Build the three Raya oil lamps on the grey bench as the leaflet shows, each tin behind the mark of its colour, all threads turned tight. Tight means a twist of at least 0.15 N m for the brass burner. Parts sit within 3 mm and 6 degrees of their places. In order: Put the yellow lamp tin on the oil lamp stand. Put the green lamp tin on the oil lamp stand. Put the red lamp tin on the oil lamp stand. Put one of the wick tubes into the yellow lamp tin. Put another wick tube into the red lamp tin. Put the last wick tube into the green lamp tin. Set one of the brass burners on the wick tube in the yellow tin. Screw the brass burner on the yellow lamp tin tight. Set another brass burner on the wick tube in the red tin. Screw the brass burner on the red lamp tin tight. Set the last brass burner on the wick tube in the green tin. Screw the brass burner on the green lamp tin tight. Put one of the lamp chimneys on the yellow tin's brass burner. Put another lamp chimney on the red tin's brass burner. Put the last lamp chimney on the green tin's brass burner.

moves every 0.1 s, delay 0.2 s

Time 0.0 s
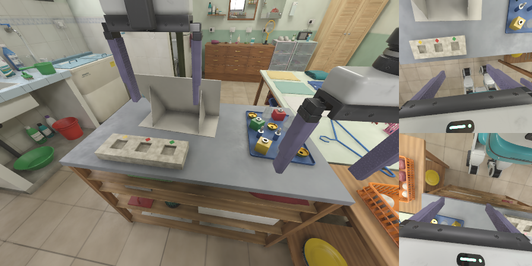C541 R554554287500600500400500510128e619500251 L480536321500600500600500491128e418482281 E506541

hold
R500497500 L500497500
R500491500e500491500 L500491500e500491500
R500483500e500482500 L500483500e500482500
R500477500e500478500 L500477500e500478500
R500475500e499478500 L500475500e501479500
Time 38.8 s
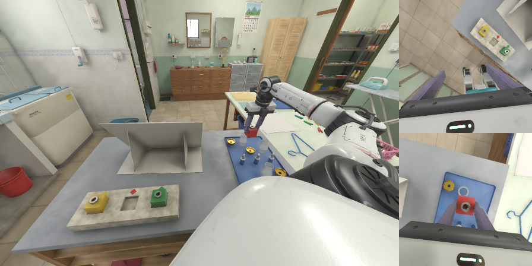C534 R569602403498598518599499517050e599547324 L412539262500600500562500579128e413485188 E448534

R465501456499501501500e508506488
R465501456e505505492
R465501458e502504496
R464501458e499500501
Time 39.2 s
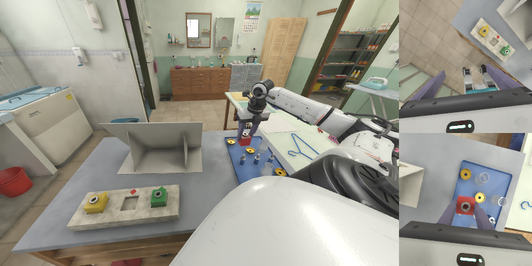C534 R554602385498598519599499516050e604549317 L412539262500600500562500579128e413485188 E448534

R462501460498500501500e496498506
R461502461498501501500e494496510
R459501462e489493516
R458501463499500500500e484491522
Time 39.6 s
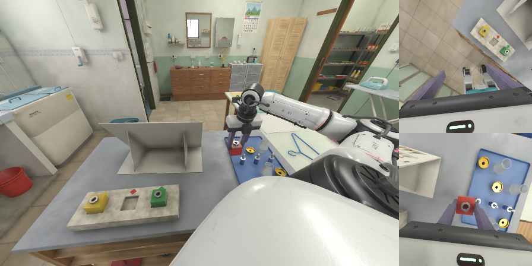C534 R539602368498598518599500515050e604550317 L412538262500600500562500579128e413485188 E448534

R457500466499500500500
R457501468
R456501470499501500500
R454500472
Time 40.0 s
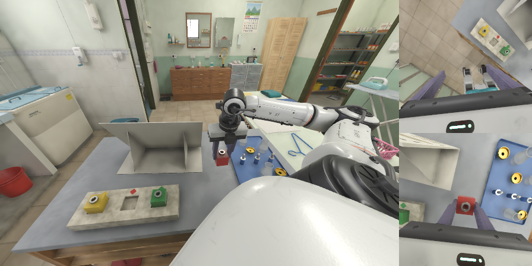C534 R520602353498598518599499514050e597545326 L412538262500600500562500579128e413485188 E448534

R453500474
R453500475e448480527
R452499477500501501500e445479523
R451499480500501501500e441481517
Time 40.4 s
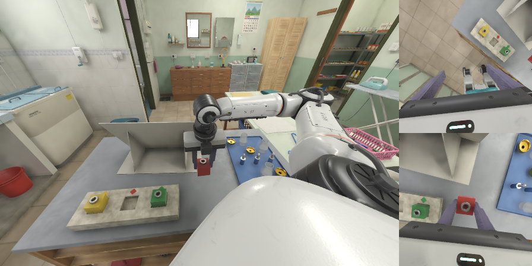C534 R500602341499598517599499513050e578538341 L412538262500600500562500579128e413485188 E448534

R450500481
R450499483
R450499483500501501500
R449500483
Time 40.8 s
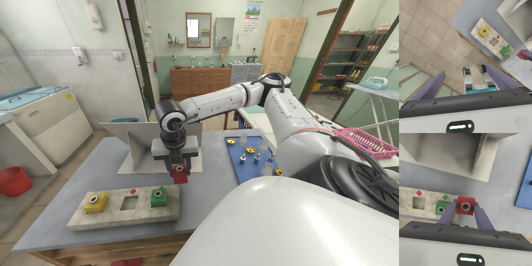C534 R479602332499598517599499512050e552529349 L412538262500600500562500579128e413485188 E448534

R449500483
R449499484500500501500
R450499484e452496486
R451502484500501501500e454498483
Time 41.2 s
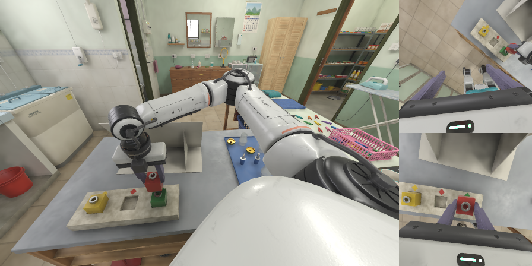C534 R456602324499598517599499511050e526527348 L412538262500600500562500579128e413485188 E448534

R459513487
R469525491
R483527496
R495523500
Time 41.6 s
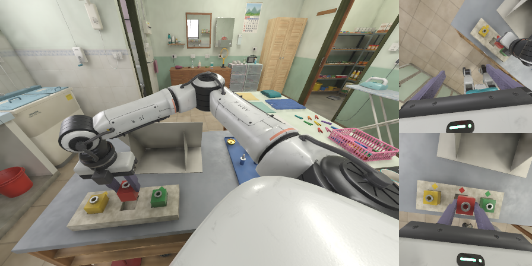C534 R437606318499599517600499510050e505527341 L412539262500600500562500579128e413485188 E448534

R501514502
R501505501
hold
R500500501
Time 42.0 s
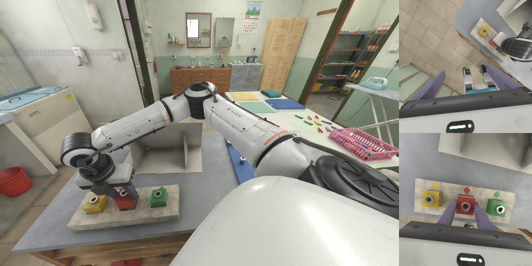C534 R434615317498598517599500510050e500533339 L412539262500600500562500579128e413485188 E448534

hold
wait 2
R500501500
R500503500
R500505500
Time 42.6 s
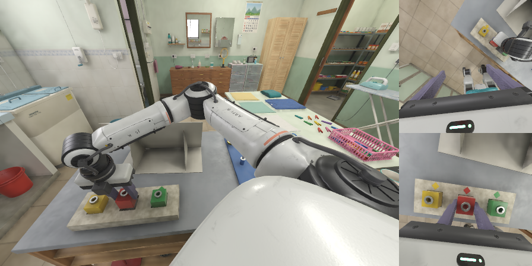C534 R434615317498598517599500510050e500533339 L412539262500600500562500579128e413485188 E448534

R500505500
R500505500
R500505500
R500505499
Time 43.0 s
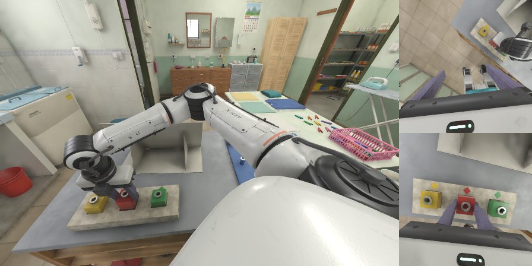C534 R434617317499598517600500510050e500534339 L412539262500600500562500579128e413485188 E448534

R501506500
R500506500
R500505500
R500503500
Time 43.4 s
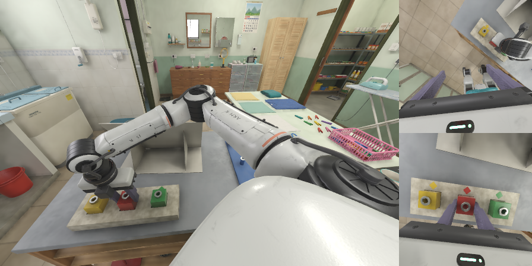C534 R434619317499598517599500510050e500535339 L412539262500600500562500579128e413485188 E448534

hold
R500501500
hold
hold
R500501500500500500516
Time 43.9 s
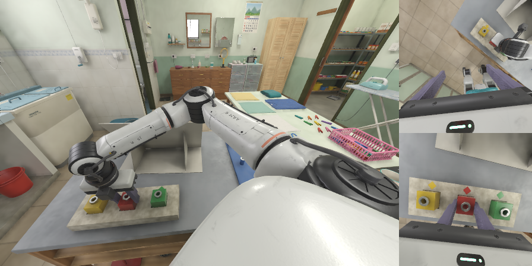C534 R434621317498598518600500510050e500536339 L412539262500600500562500579128e413485188 E448534

hold
hold
hold
hold
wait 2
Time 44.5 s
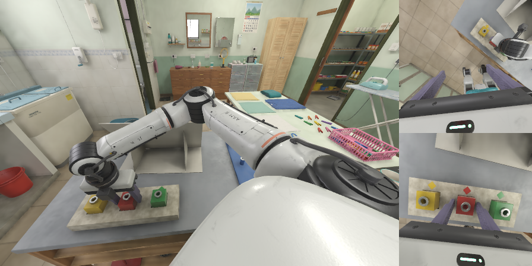C534 R434621317498598518600500510066e500536339 L412539262500600500562500579128e413485188 E448534

hold
R500492500
R500482500
R501469500
R505461502500500500473
R518463507499500500500
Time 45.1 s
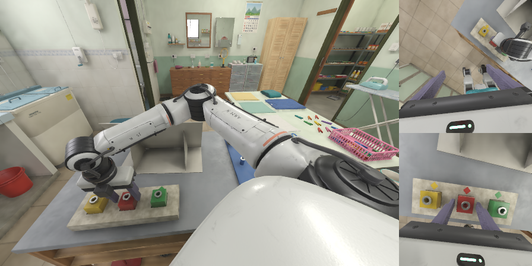C534 R434616317498598518599500510066e500534339 L412539262500600500562500579128e413485188 E448534

R532472512e534484514
R542485516498500499500e542490516
R548496517
R550501518498500499500
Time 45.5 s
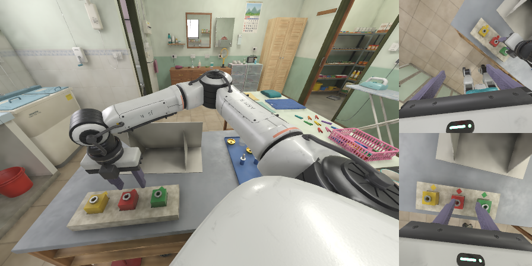C534 R444601321497599517599501510051e510527343 L412538262500600500562500579128e413485188 E448534

R550502518
R550502518498500499500
R550501518
R550501518498500499500
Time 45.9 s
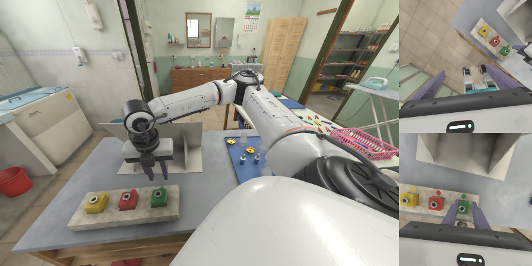C534 R465601329497599514599501511039e532527349 L412538262500600500562500579128e413485188 E448534

R550501518
R550501518499500498500
R549500518499500498500
R549500518498500499500
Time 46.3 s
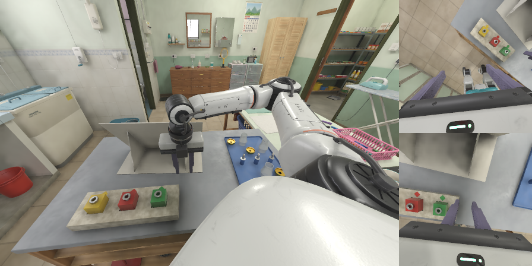C534 R487601336498599512599501511039e559532348 L412538262500600500562500579128e413485188 E448534

R549501518
R550501518499501499500
R549501518498501499500
R549501518e536519466
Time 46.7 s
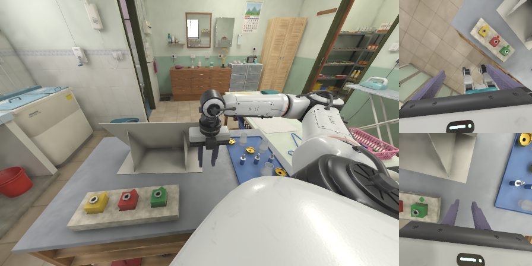C534 R509602344498600509599501511039e583539338 L412538262500600500562500579128e412485188 E448534

R549500518499500499500
R549500518499500499500
R550501518499500499500
R549501518499500499500
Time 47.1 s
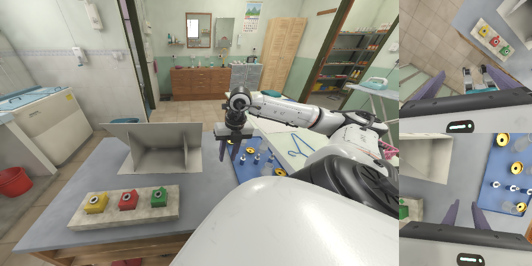C534 R531602352498600507599501510039e599547323 L412539262500600500562500579128e412485188 E448534

R549501518499500499500
R549500518498500499500e513497478
R549500518e511490481
R549500518499500499500e509490484
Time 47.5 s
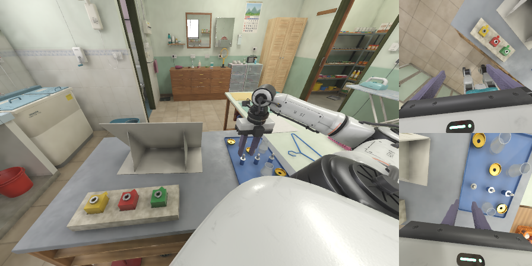C534 R553603360499600504599501510039e608551310 L412539262500600500562500579128e412485188 E448534

R549501519499500499500e505496490
R549501519499500499500
R548501518499500499500
R544507516
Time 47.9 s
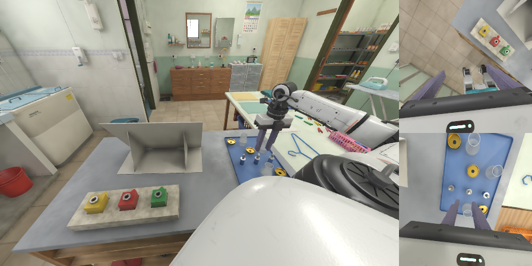C534 R575603368499600501599501510039e612548303 L412539262500600500562500579128e413485188 E448534

R537513514500500499500e500500500
R522519508e499505502
R507520503500500499500
R500514501
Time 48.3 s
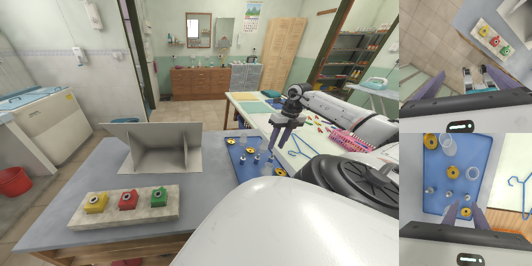C534 R592606375499600500599501510039e612547303 L412538262500600500562500579128e413485188 E448534

hold
R499501500
hold
hold
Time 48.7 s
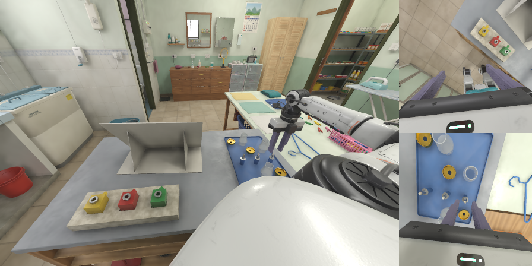C534 R593611375500600500599500510039e612548303 L412538262500600500562500579128e413485188 E448534

hold
R500505499
R499511499
R499517499
R500520500
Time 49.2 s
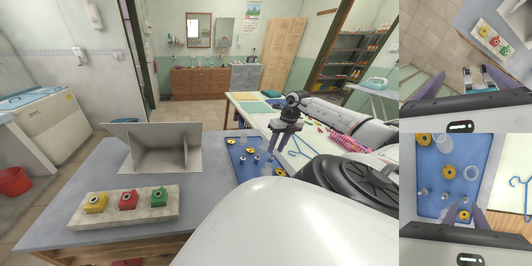C534 R593613375500600500599500510039e612548302 L412538262500600500562500579128e413485188 E448534

R501517500
R500511500
R499505500
hold
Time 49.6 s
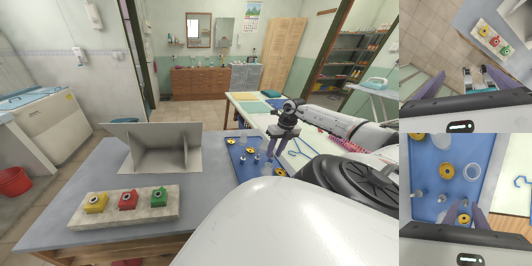C534 R593620374500600500599500510039e612548302 L412538262500600500562500579128e413485188 E448534

R500500500
R500500500500500500461
hold
hold
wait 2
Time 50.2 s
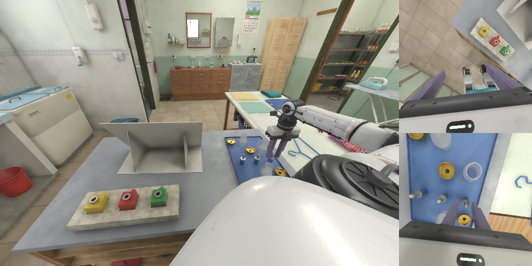C534 R592621375500600500599500510039e612549302 L412538262500600500562500579128e413485188 E448534

hold
hold
hold
R500491500e500503499
R500481500
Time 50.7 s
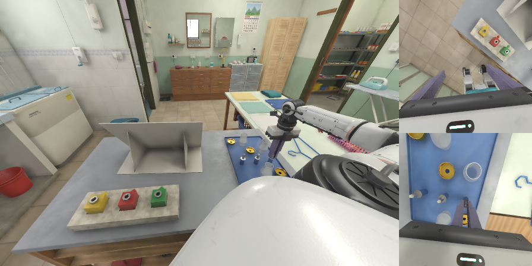C534 R593621375500600500599500510011e612549302 L412538262500600500562500579128e413485188 E448534

R500468500
R498458499
R488456495
R475462492e499486505
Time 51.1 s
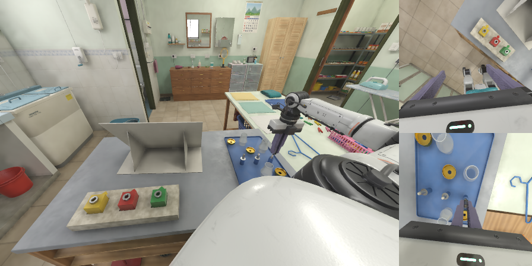C534 R592610375500600500599500510011e612548302 L412538262500600500562500579128e413485188 E448534

R462476488e500481503
R452491484e499485506
R448498483e496494509
R448499483e494500514
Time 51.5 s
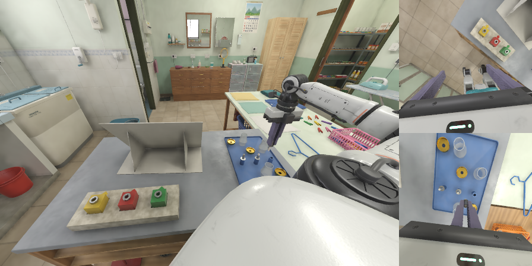C534 R580597370501600500599499510011e612542303 L412539262500600500562500579128e413485188 E448534

R448498483e492501517
R448498483e489500521
R448498483e486499524
R448499483e482500527
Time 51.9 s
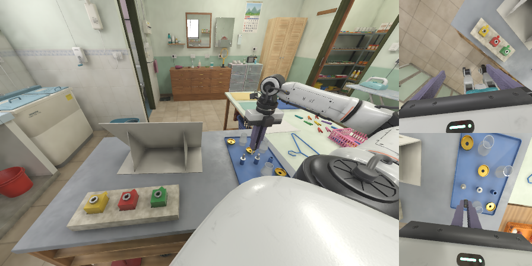C534 R557596363501600500599499510011e609540309 L412539262500600500562500579128e413485188 E448534

R449499483
R449498484
R449498484
R448499483
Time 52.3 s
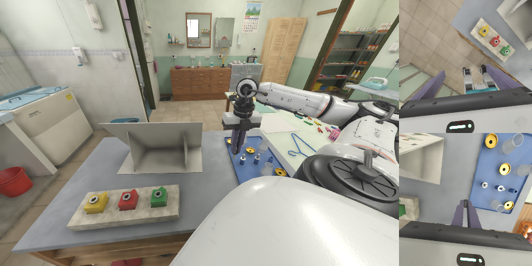C534 R534595355501600500599499510011e602540321 L412539262500600500562500579128e413485188 E448534

R448499483
R449498483
R449498483
R448498483e452496525 Le500500500
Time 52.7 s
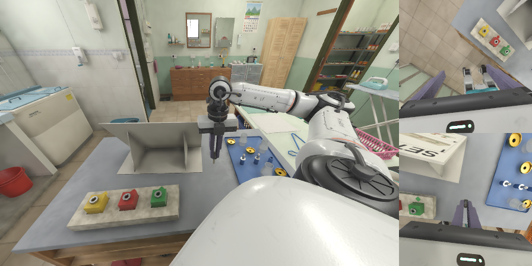C534 R512595348501600500599499510011e587539335 L412538262500600500562500579128e413485188 E448534

R448499484
R449498484
R449499483
R448498484
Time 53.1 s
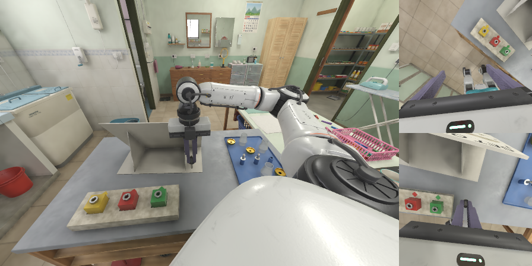C534 R489594341501600500599499510011e565538347 L412539262500600500562500579128e413485188 E448534

R448498484
R449498483
R449498483e449495496
R449498484e450495492
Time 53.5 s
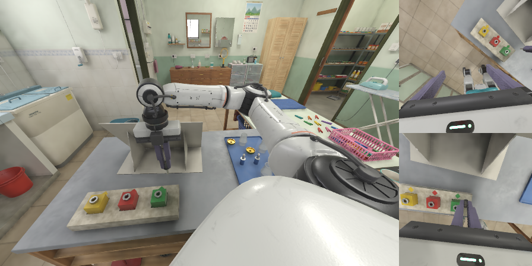C534 R466593333501600500599499510011e541537350 L412538262500600500562500579128e413485188 E448534

R448499484e451494488
R448499483e451496484
R448497484
R448498484
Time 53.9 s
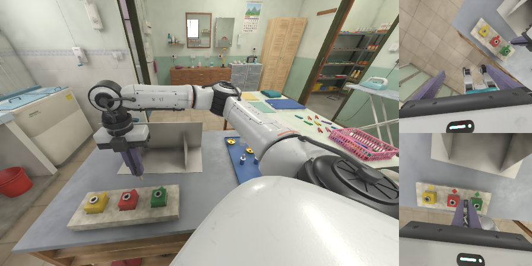C534 R443593326501600500599499510011e518535347 L412539261500600500562500579128e413485188 E448534

R448499484
R449500484
R453504486
R459510488
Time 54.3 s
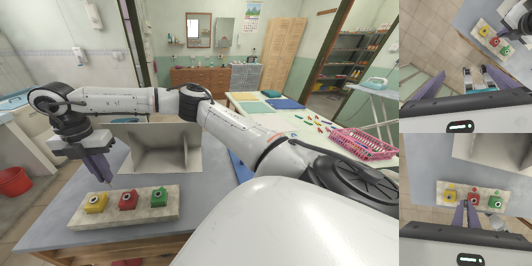C534 R421592318501600499599499510011e496534336 L412539262500600500562500579128e413485188 E448534

R475517493
R491521499
R500515502
R501506502
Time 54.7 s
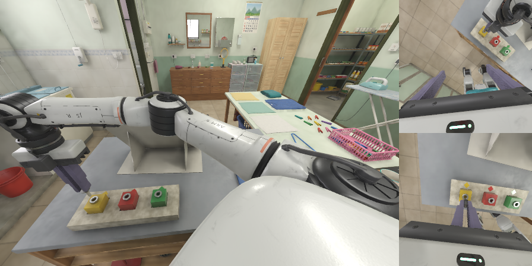C534 R407597313501600500599499510011e481535322 L412539262500600500562500579128e413485188 E448534

hold
hold
hold
hold
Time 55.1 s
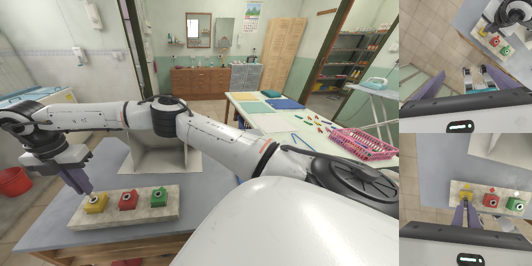C534 R407600314500600500599500510011e481537323 L412539262500600500562500579128e413485188 E448534

R500501500
R500504500
R500506500
R500505500
R500505500
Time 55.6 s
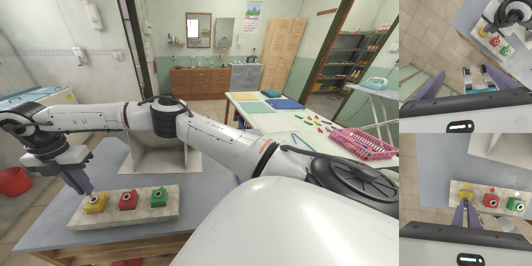C534 R407601314500600500599500510011e481538323 L412539262500600500562500579128e413485188 E448534

R500505500
R499505500
R499505500
R500506500
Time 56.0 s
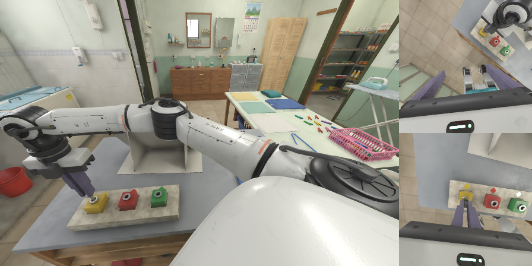C534 R407604314500600500599500510011e481539323 L412539262500600500562500579128e413485188 E448534

R501506500
R500506500
R500506500
R500505500
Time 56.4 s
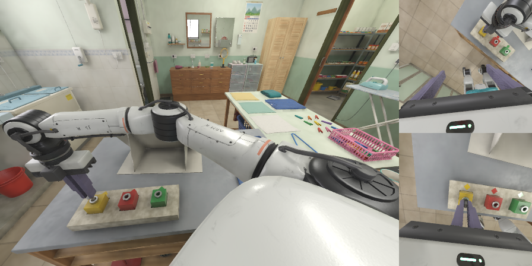C534 R407606314500600500599500510011e481540323 L412539262500600500562500579128e413485188 E448534

R500505501
R500505501
R500506500
R500506500
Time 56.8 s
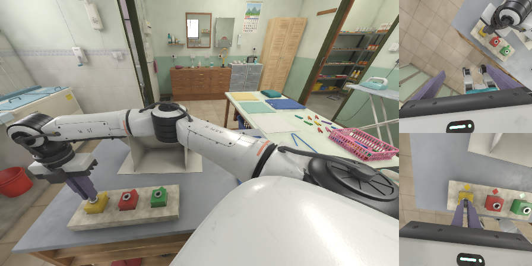C534 R407609314500600500599500510011e481541323 L412539262500600500562500579128e413485188 E448534

R500505500
R500504500
hold
hold
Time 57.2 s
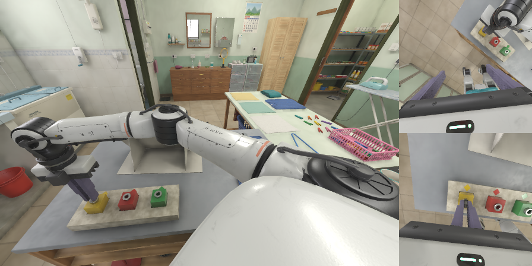C534 R407611314500600500599500510011e481543323 L412539262500600500562500579128e413485188 E448534

R500501500500500500520
hold
hold
hold
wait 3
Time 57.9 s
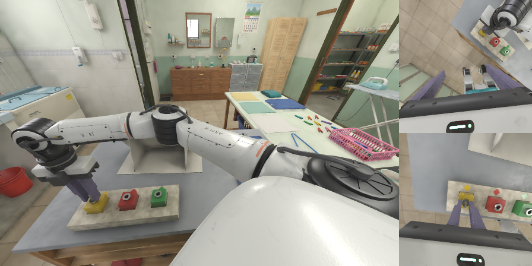C534 R407611314500600500599500510031e481543323 L412539262500600500562500579128e413485188 E448534

hold
R500491500
R501481500500500500508
R505470501
R512464504
